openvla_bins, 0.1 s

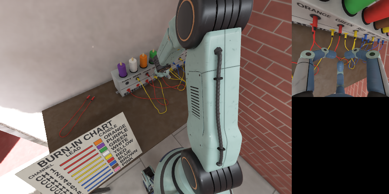R 114 -169 824, 14 -1 99, 94 -33 -14, 24, tips 0 -20 132, 17 10 132, -17 10 132. Base. Head -28 54. Camera 749, 0 -59 -81

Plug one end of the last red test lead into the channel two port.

128 128 128 128 128 128 43 128 128 128 128 128 128 128 128 128 129 141 128 128 128
